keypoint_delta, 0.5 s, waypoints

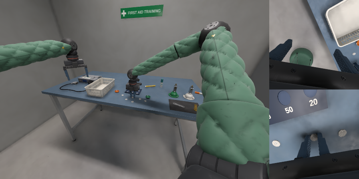R -15 429 693, 0 100 1, 94 0 -33, 19. L -415 223 633, 0 100 0, 81 0 58, 110. Camera 441, 0 46 89, 100 0 0

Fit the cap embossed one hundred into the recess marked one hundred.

R531466568504499498495499501 L500500500500499500500500500
